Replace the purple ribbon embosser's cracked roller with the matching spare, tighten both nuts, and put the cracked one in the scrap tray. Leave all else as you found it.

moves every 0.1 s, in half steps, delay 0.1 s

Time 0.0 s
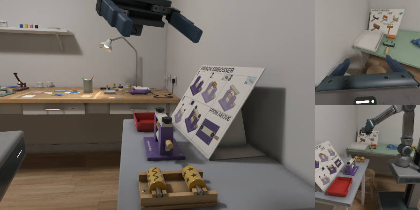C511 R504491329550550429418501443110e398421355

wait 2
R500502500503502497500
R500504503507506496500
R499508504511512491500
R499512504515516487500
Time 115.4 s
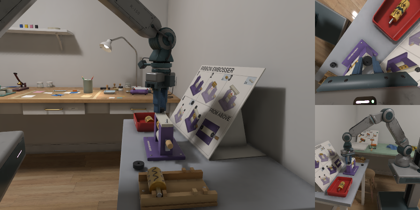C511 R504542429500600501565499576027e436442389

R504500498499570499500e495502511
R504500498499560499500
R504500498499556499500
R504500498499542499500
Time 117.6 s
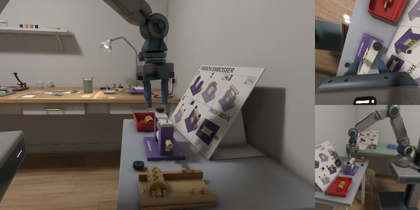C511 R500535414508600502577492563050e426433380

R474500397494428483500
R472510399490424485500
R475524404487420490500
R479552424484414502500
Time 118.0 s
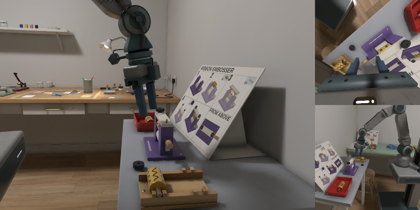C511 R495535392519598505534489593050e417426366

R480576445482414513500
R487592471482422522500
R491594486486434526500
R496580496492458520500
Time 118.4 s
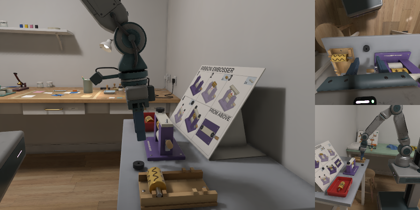C511 R491550380509600503475500597050e425428363

R497560500496480510500
R499530501
hold
hold
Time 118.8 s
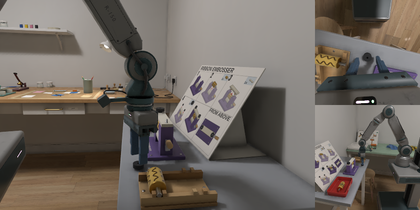C511 R490563380499600500456500590050e437435366

hold
R500508500500522500494
R499518499500540500500
R499526499500536500500
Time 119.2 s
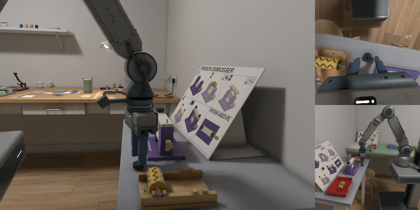C511 R490564380500600500465500594044e437435366

R500524500500518500500
R501516499
R500506500500502500500
R500500500
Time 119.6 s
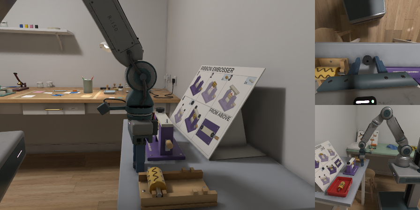C511 R490568380499600500477500597044e440437368

hold
R500500500501500499470
hold
hold
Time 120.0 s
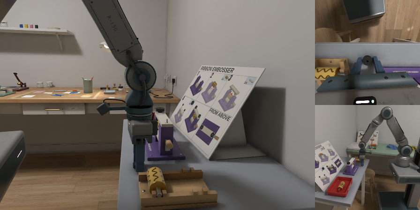C511 R490568380500600500478500598028e440437368

hold
R500496500500496500500
R500472500500482500500
R501444499500464500500
R499418499500434500500
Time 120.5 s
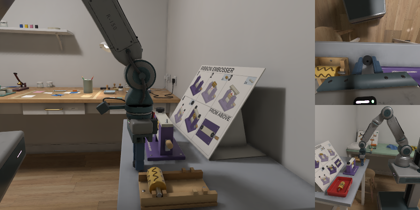C511 R490566380500600501473500596028e439436367

R500404500500408500500
R503402503500396500500
R506410506499394501500
R514428514499392501500
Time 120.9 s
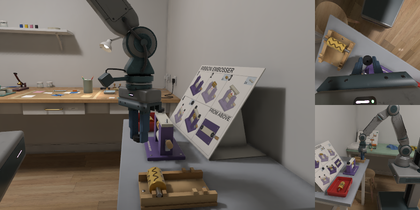C511 R490549380501600501430500571028e427429360

R522444521500392500500
R530460526500392500500
R538472533500392500500
R542486540499392501500
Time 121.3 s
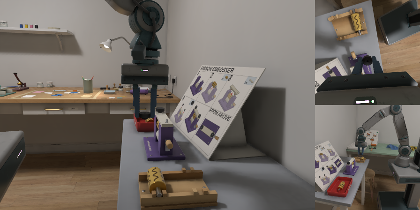C511 R494534384500600500400500491028e425428357

R546494544501392501500
R548500546501392501500
R546508541500398500500
R532524530500422500500
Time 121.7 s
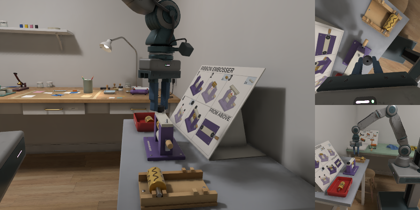C511 R504532393499600500436500423028e435433356

R516534515501450499500
R506524506501476499500
hold
R499500501500498500500
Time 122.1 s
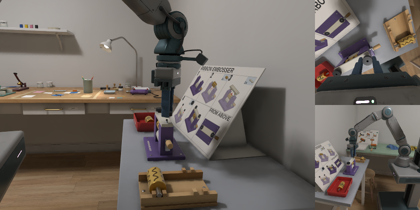C511 R508537397500600500472500404028e442437356

hold
hold
R500502500
R500506500
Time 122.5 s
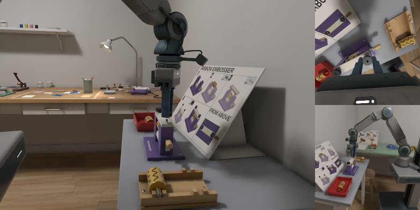C511 R508537397500600500473500404028e442437356

R500510500500502500500
R500512500
R500512500
R501512499
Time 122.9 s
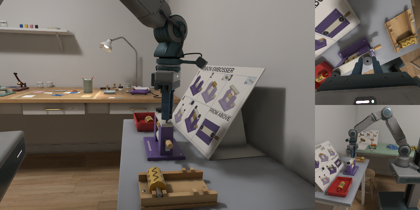C511 R508539397500600500472500404028e443438356

R501510499
R500506500
hold
hold
R500504500499546499500
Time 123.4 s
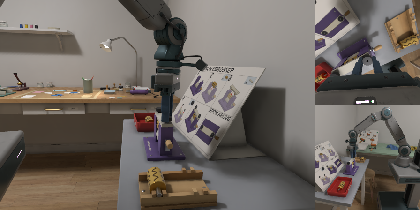C511 R508541397499600500472500404028e444438356

R500504500499592499500
R500504500499614499500
R500504500500616500500
R500504500500616500500
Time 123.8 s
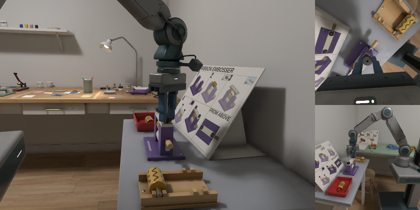C511 R508541397500600500428500430028e442437360

R500504500499616499500
R500504500499618499500
R500504500500618500500
R500504500501616499500
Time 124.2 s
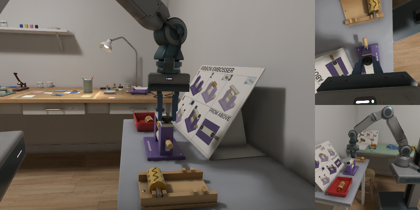C511 R508541397500600500400500507028e440436366

R500504500499616499500
R501504499499616499500
R501504499499618499500
R501504499499618499500
